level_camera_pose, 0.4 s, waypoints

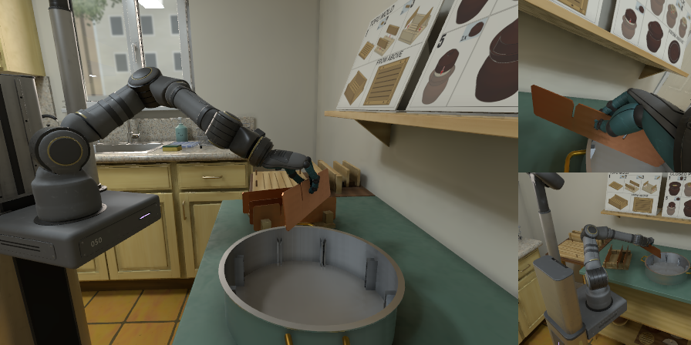R 104 169 565, 48 85 24, 77 -26 -59, 0, tips 13 36 104, 20 43 106, 6 44 105. Base. Camera 345, -1 23 97, 100 2 0
R526542391548585524577474441000t500500500i500500500m500500500 B500500500

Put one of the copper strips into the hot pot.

R530544353519588545598487485000t505532481i495482490m497486491
